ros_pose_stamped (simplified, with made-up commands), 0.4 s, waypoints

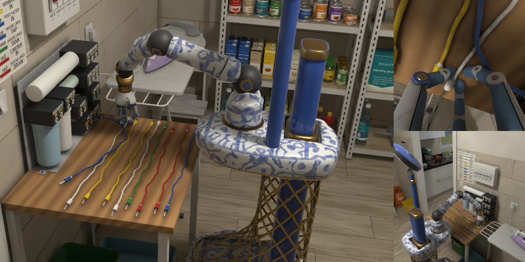R 577 -170 15, 0 -1 -100, 100 -2 0, 18, tips 0 -16 147, 14 8 146, -15 9 147. Base. Camera -39 1747 1075, 14 -87 -48, -98 -18 4
pose: {position: {x: 0.5766, y: -0.1702, z: 0.0147}, orientation: {x: 0.716, y: 0.698, z: -0.002, w: 0.003}}
gripper: {position: 0.0175}
thumb: {thumb_x: 0.0000, thumb_y: -0.0163, thumb_z: 0.1466}
index: {index_x: 0.0142, index_y: 0.0083, index_z: 0.1465}
middle: {middle_x: -0.0151, middle_y: 0.0088, middle_z: 0.1465}
base: {forward: 0.0000, left: 0.0000, turn_left: 0.000}

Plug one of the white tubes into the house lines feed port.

pose: {position: {x: 0.5764, y: -0.1704, z: 0.0118}, orientation: {x: 0.715, y: 0.699, z: -0.003, w: 0.003}}
gripper: {position: 0.0000}
thumb: {thumb_x: 0.0000, thumb_y: 0.0044, thumb_z: 0.1350}
index: {index_x: -0.0113, index_y: -0.0066, index_z: 0.1289}
middle: {middle_x: 0.0104, middle_y: -0.0058, middle_z: 0.1290}
base: {forward: 0.0002, left: 0.0000, turn_left: 0.000}
